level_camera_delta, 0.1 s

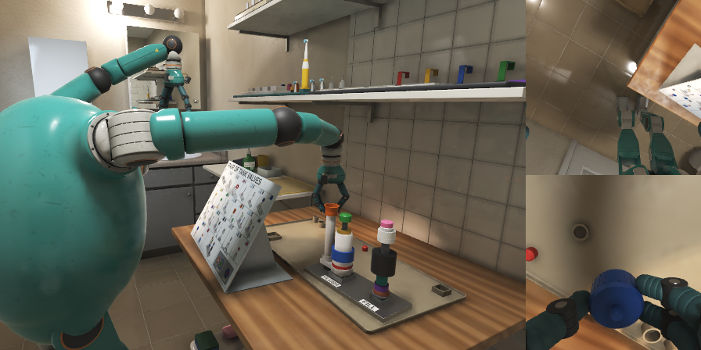R 228 328 1061, 5 100 9, -91 1 41, 32, tips 0 -24 145, 12 24 146, -12 25 146. L -337 21 1306, 0 100 0, 82 0 -58, 126, tips 0 75 145, 12 -74 147, -12 -74 147. Base. Camera 463, 0 21 98, 100 -1 0

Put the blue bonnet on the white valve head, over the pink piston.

R500501501500500500485t500513496i500490497m500490497 L500501501500500500500 B485478490
